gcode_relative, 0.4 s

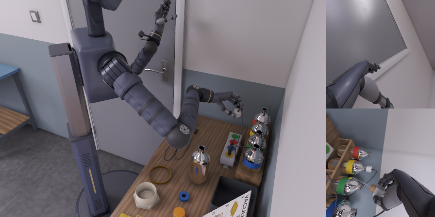R 581 -350 311, 37 -79 -49, 93 30 22, 28, tips 17 26 124, 21 68 126, 4 69 125, -12 63 121, -28 66 109. L 450 109 694, 69 -35 64, -2 -88 -47, 96, tips 15 12 123, 21 -106 124, 4 -106 125, -13 -107 122, -28 -104 102. Base. Camera -112 -1081 987, 33 75 -57, 92 -40 0

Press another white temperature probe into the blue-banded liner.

T1 G91 G1 X-6.6 Y-83.7 Z27.7 A-14.5 B3.7 C3.2 S12.3
